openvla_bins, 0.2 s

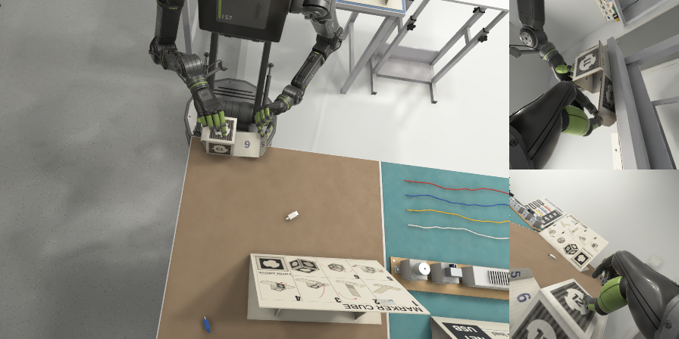R -109 -125 1079, 20 83 53, 41 42 -81, 22, tips 15 22 124, 15 74 125, 6 44 75, -10 40 67, -21 39 59. L 33 -127 1206, -6 93 -37, 88 22 42, 0, tips 17 -39 124, 16 -52 125, 6 -44 64, -10 -41 57, -22 -42 51. Base. Camera 1101, 12 -35 -93

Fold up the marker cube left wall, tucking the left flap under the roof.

128 128 128 128 128 128 110 128 128 128 128 128 128 128 128 128 128 128 128 128 128 128 126 128 127 125 176 110 0 128 128 128 128 128 128 128 127 127 127 127 127 128 128 128 128 128 128
